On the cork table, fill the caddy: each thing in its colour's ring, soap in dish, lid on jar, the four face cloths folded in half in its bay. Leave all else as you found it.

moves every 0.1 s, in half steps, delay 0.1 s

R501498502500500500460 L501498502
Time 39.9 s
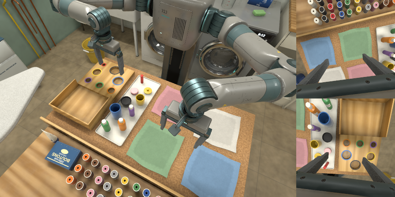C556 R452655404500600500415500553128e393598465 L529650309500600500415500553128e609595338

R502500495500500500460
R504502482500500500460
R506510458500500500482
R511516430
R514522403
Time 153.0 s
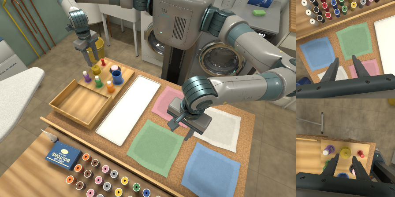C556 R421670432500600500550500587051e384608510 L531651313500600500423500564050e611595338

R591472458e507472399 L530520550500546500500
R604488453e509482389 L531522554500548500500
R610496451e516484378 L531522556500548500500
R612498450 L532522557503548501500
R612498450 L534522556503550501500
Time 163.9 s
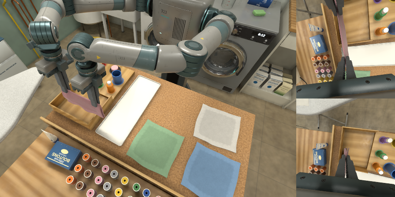C556 R405649364492599485546517587005e397597457 L442649345493599486546516587005e532592357

R422508544 L422512542493500504500
R433508540498500504500 L435510539
R451506532498500504500 L451506532
R467504523 L469504522
R483500514 L484502512
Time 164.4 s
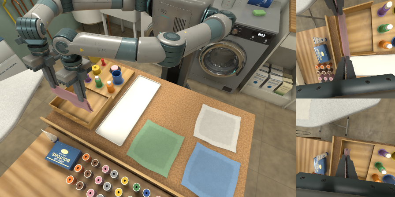C556 R390651371491598482545520587005e393599467 L426651352491598482545520587005e518593368

hold
R499498503
hold
L504498502498500501500
hold
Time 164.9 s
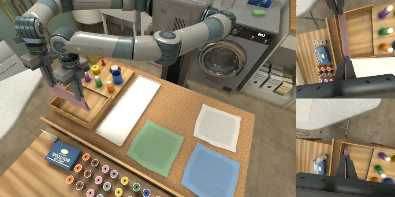C556 R387652373490598482545520587005e392599469 L424651354491598482545520587005e515594371

hold
hold
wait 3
R504496500 L507496501
hold
hold
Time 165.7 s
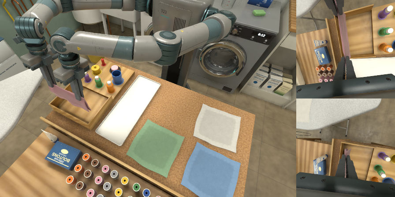C556 R387652373490598482545520587005e392599469 L424651354491598482545521587005e516594371

L507496501
hold
hold
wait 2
R503504501 L504504500
R502512499 L503512498
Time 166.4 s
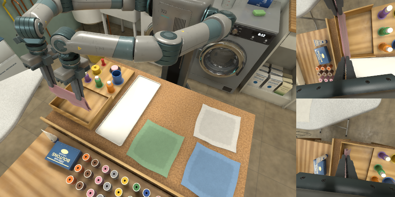C556 R388652373490598482545520587005e392599469 L424651354491598482545521587005e516594370

R501526497 L502528496
R500538496 L502540495
R499552494 L501552493
R498560492 L500560491
R499564494 L501566493
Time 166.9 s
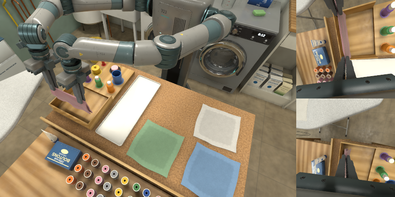C556 R387658372491598482545520587005e392602468 L424658353491598482545520587005e516597369

R498564497 L500564496e492538502
R501558502 L503558501e496532500
R505550509 L507548508
R510540517 L512542516
R516536523 L517538522
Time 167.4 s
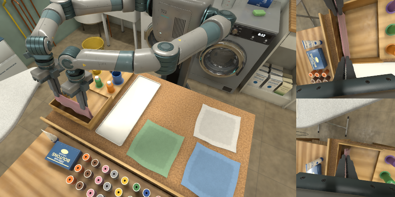C556 R387670371490598482545520587005e391608468 L424670353491598482545521587005e516603368

R516534528 L517534527
R517532530 L518532529
R517532530 L518532529
R517532530 L519532530
R517530530 L518532529
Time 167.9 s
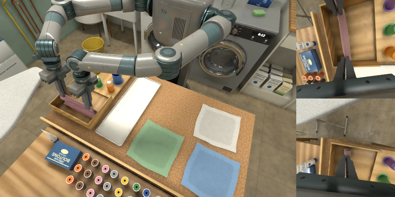C556 R390678377490598482545521587005e389612473 L426677358490598481545521587005e518607366

R518528529 L518530529
R517528530 L518528529
R517528530 L518526529
R516526528 L518526529
R516526528 L518526529
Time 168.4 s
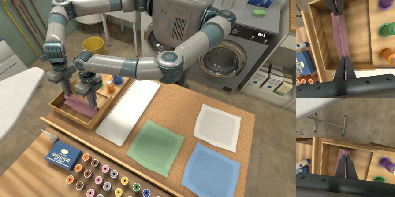C556 R392684382490598482545521587005e388615478 L429683363490598482545521587005e520611363

R516524528 L517526527e505512497
R516524528 L517524527e502512496
R517522525 L517524525e501510497
R515520526 L517520525
R514520524 L516520523
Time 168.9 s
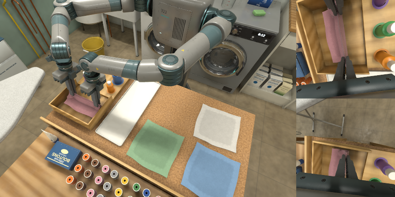C556 R395689387490598482545521587005e387617483 L432688368490598482545521587005e521613362

R514520524 L515520522
R514518520 L514518520
R512514516 L512514516
R509508511 L510508513
hold
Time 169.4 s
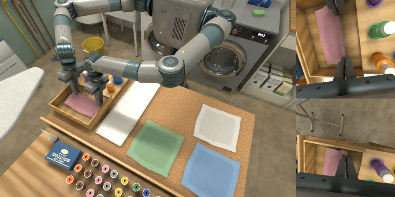C556 R397693391490598482545521587005e386619486 L434692372490598482545521587005e522615362

hold
hold
hold
R501500502500500500515 L503500501500500500515
hold
hold
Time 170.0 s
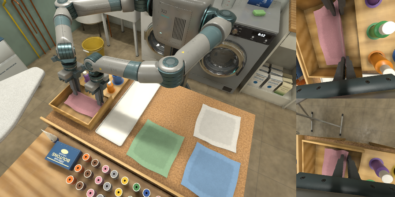C556 R397693392490598482545521587020e386619487 L434693373491598481545521587019e522615362

R503496501
L503496501
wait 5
R507494508 L507494508
R510490513 L511490515
R513484518 L513484518
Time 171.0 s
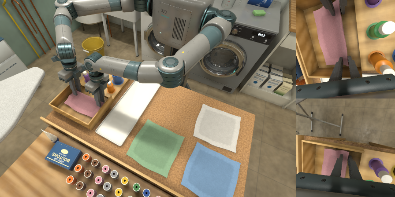C556 R398693392490598482545521587020e386619487 L435692373491598481545521587020e522615362

R514476520 L514476520
R511460515 L511460515
R509442511e498470505 L509442511e497486502
R506424506 L506426506e503456501
R504418502 L504418502
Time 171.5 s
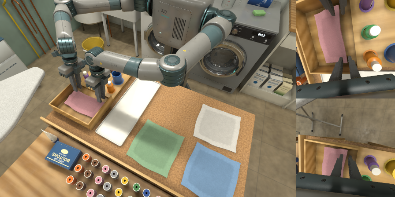C556 R399687395490598482545521587020e385617490 L436686376491598481545521587020e523612361

R503426501 L503426501
R503440501 L503440501
R503462501e502478495 L503464501
Re501484497 L503480501
R503492501
